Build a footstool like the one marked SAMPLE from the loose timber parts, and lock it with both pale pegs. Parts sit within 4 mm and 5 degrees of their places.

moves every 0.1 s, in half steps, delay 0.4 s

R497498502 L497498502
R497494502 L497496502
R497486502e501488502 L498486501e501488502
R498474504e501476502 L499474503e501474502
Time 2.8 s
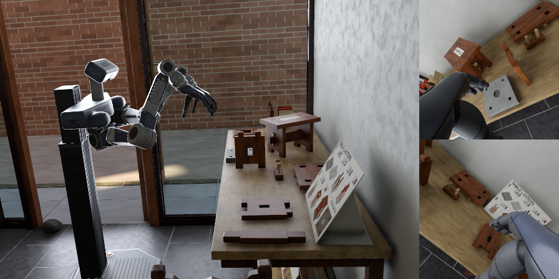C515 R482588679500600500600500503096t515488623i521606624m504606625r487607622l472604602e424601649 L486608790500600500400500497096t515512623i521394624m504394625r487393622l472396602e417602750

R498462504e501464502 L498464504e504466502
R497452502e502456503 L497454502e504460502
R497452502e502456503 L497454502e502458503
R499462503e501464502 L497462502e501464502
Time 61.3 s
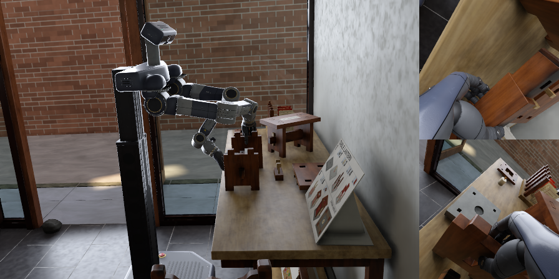C515 R538647765500600501502499600017t515529624i521561626m504561625r487559622l472559609e510586668 L529662723595500469499400499054t516487624i521419625m504418625r488418621l472423609e522591779

hold
R496496493500498500500e499496494
R495494484502496499500e496496486
R495494480
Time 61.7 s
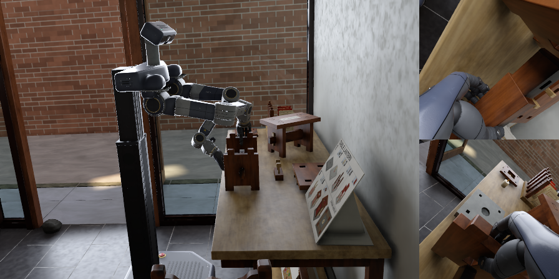C515 R533647762501600501502499600017t515529624i521561626m504561625r487559622l472559609e509586663 L529662723595500469499400499054t516487624i521419625m504418625r488418621l472423609e522591779

R493496481
R495496480
R495496484
R497496490
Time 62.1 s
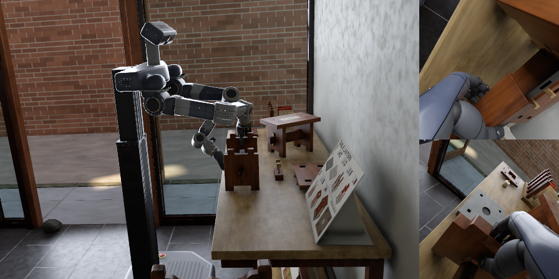C515 R533647759501600502501498600017t515529624i521561626m504561625r487559622l472559609e508585660 L529662723595500469499400499054t516487624i521419625m504418625r488418621l472423609e522591779

Rt500520494i499488496r500496498
hold
hold
R495494484
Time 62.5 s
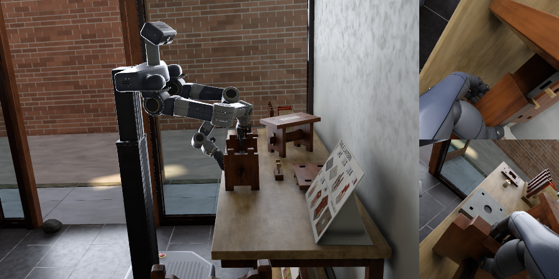C515 R533647756501600502501498600017t515529624i521561626m504561625r487559622l472559609e507586657 L529662723595500469499400499054t515487624i521419625m504418625r488418621l472423609e522591779

R494494466498500501500t500519494r501497499
R494496457
R494496457t500518494e485494467
R494496466e490496478
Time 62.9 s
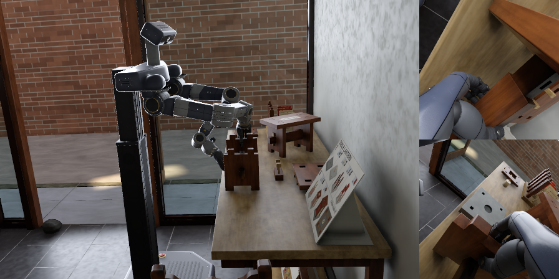C515 R533647754501600502500498600017t515529624i520561626m504561625r487559621l472559609e507586656 L529662723595500469499400499054t515487624i521419625m504418625r488418621l472423609e522591779

R495496480
R496496489
R497496495
R496498498 L497500499
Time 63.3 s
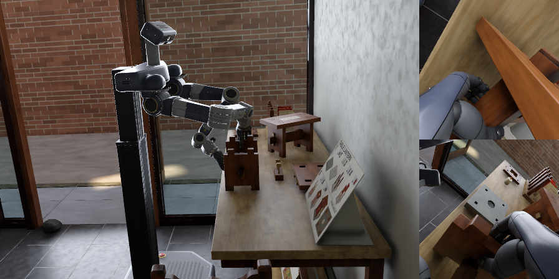C515 R532647745500600501501499600017t515529624i520561626m504561625r488559622l472559609e503586649 L529662723595500469499400499054t515487624i521419625m504418625r488418621l472423609e522591779

R497500499
hold
hold
L497498502
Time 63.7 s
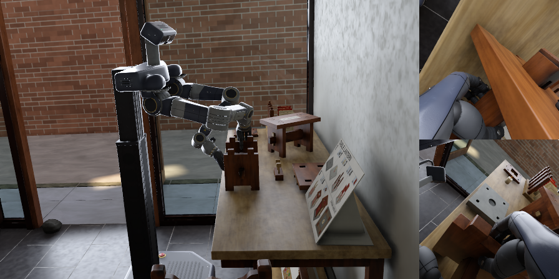C515 R532647743500600501500499600017t515529624i520561626m504561625r488559622l472559609e502586647 L529662723595500469499400499054t515487624i521419625m504418625r488418621l472423609e522591778

hold
hold
L498498501
Rt499517494
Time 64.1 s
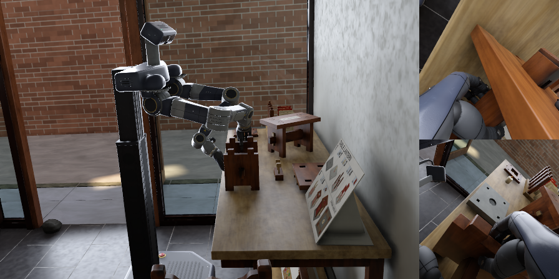C515 R532647743500600501501499600017t515529624i520561626m504561625r488559622l472559609e502586647 L529662723595500469499400499054t516487624i521419625m504418625r488418621l472423609e522591778

L497498499
hold
Rt500519494i500488496
Rt500521494
Rt500521493i500487495
Rt500511497i500494498m500498499r500498499 L497500499500500500500t501475495i500515498m500508498r500503500
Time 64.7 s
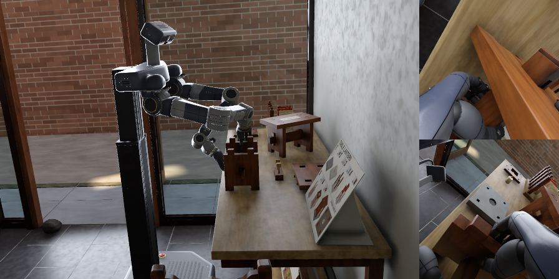C515 R532648743500600501501499600017t514529624i520561626m504561625r488559622l472559609e502586647 L529662723595500469499400499054t516487624i521419625m504418625r488418621l472423609e522591778

Rt500499500i499500500m500499500r500499500 Lt499500500i500501500m500501500r500500501
Rt500498500i499502500m500502500r500501500l500502500 Lt500501500i500498500m500499500r500498500l500498500
Rt500498500i500503500m500503500r500503500l500503500 Lt500502500i500498500m500497500r500497500l500497500
Rt500497500i500504500m500504500r500504500l500505500 Lt500503500i500497500m500497500r500496499l500495500
Rt500494500i500509500m500508500r500510500l499512500 L498498501t500509499i500493500m500493500r500493500l500490500
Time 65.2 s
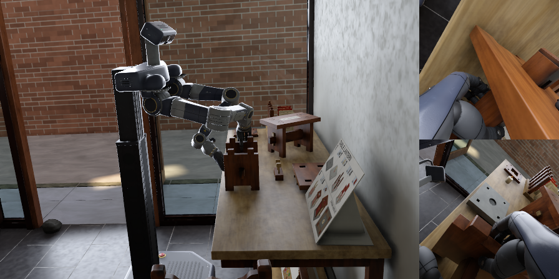C515 R532648743500600501501499600019t515528624i521562626m504561625r487560622l472559609e502586647 L529663723595500469499400499056t516488624i521418625m504418625r488417621l472423609e522591778

Rt500486500i500515500m500516500r500517500l500516501 Lt500514499i500484500m500486500r500487500l501486498
Rt501484500i500518500m500518500r500521500l500519501 Lt499512500i500487500m500487500r500489500l501488497
Rm500513500r500513500l501512500 Li500495499m500494499
Rt500495500r500507500l501506499 Lt500501501i500502500m500500499r500499500l500496499
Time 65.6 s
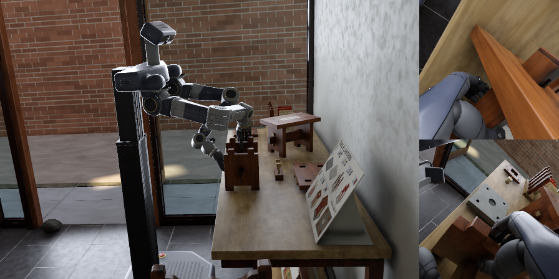C515 R532647743500600501501499600028t514524625i521567626m504566625r487565622l472566609e502586647 L529662723595500469499400499065t516493624i521413625m504413625r488412621l472416609e522591778

Rl500504499 Lt500499500m500502500
Ll500498499
hold
Rl500501500 Ll499498499
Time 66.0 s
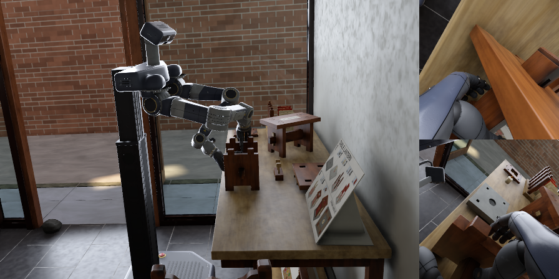C515 R532647743500600501501499600061t515508625i521585626m504584625r487585622l473584610e502586647 L529663723595500469499400499088t515505624i521402625m504402625r488402621l473404606e522591778

R498486501 L486498499
R498466501 L464498498
R497440499e504466500 L449488495
R496418500e504448495 L448468494
R504416491500510500500e496454486 L460442495
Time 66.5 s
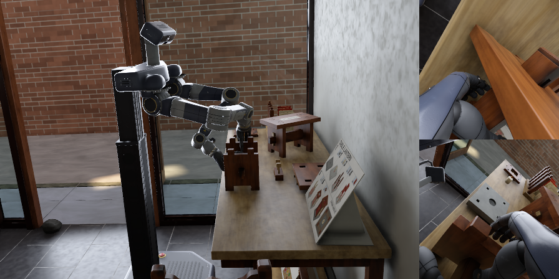C515 R532647743500600501501499600062t515508625i521585626m504585625r487586622l472588609e502586647 L529662723595500469499400499086t515504624i521403626m504403625r488402621l473404607e521592778

R515436470502528503500 L481414499
R527460454504542507500 L496396500
R532482447507548508500 L500394500498498501500
R532492444506550506500 L504404500493492511500
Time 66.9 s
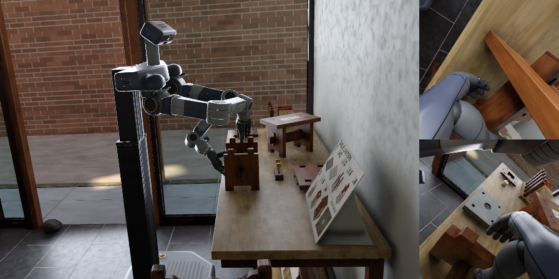C515 R532632743500600501502499600062t515508625i521585626m504585625r487586622l472588609e502577645 L519658722595500469500400499086t515504624i521403626m504403625r488402621l473405607e521593774

R531496442506552506500e465472460 L507422500484482523500e511466551
R532496444506552506500e465468465 L509446504477476532500e505482557
R532496444506552506500e468472470 L512472505474474538500e499506561
R532494444507552508500e473472477 L514486504474472538500
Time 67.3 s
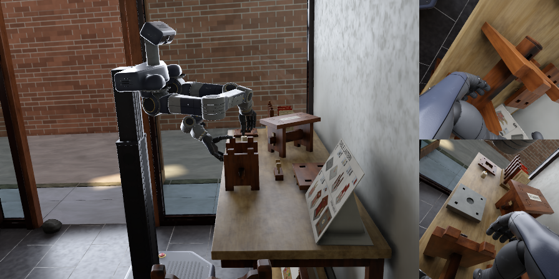C515 R538625733497600506534496594062t515508625i521585626m504585625r487586622l472588609e495573635 L518636721595502470502400500086t515504624i521403626m504403625r488402621l473405607e523581779

R532494444507552508500e475472480 L514490504474472538500
R531496442506552506500e474470483 L515490505474472538500
R530494443506552506500e481474490 L515490505474474538500
R531494445506552506500e484474493 L515490505472474539500
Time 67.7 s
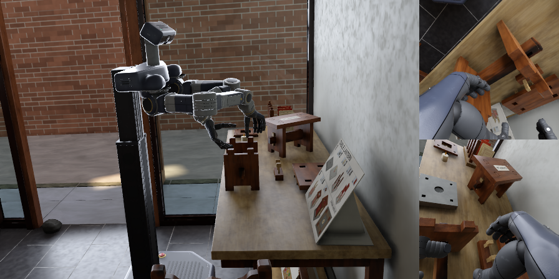C515 R546624720495599512568494573062t515508625i521585626m504585625r487586622l472588609e488565628 L520627722596524486527406520086t515504624i521403626m504403625r488402621l473405607e524581792

R531494445506552506500e489476497 L516490507472472539500
R531496445506550506500e490490494 L516492507474472538500
R530494448506548506500e493510492 L516492507474474538500
R523494456505540504500e497510495 L516492507474474538500
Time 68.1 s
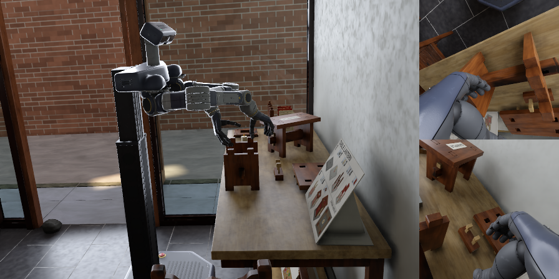C515 R553623707496598519592496540062t515508625i521585626m504585625r487586622l472588609e483559625 L523625724586551498546424545086t515504624i521403626m504403625r488402621l473405607e521588804

R515498470504530502500e503506501 L517492509474474538500
R509498483501518502500e504500502 L517492509474472538500
R501498495 L517492509474472538500
L517492509474474538500
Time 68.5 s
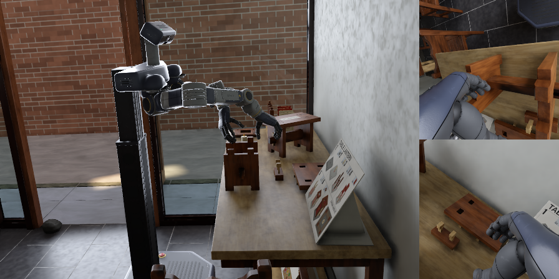C515 R560622695500597525600499503062t515508625i521585626m504585625r487586622l472588609e481559624 L527625725566575501554452569086t515504624i521403626m504403625r488402621l473405607e516597813

R498500501500500500500 L517494509474474538500
R498498501 L517496509474474538500
L515496510475474540500
L516496512475472540500
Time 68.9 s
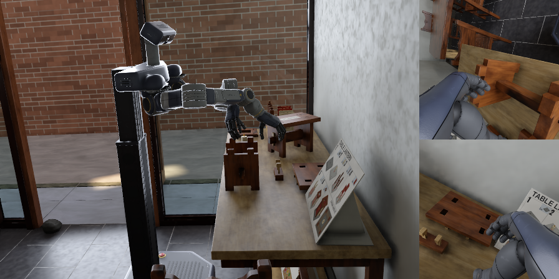C515 R562622692502597526600500492062t515508625i521585626m504585625r487586622l472588609e481559624 L530624726541591495547484587086t515504624i521403626m504403625r488402621l473405607e510606818

L516496512474472538500
L516496512474474538500
L515496510476476537500
L511498507480478530500
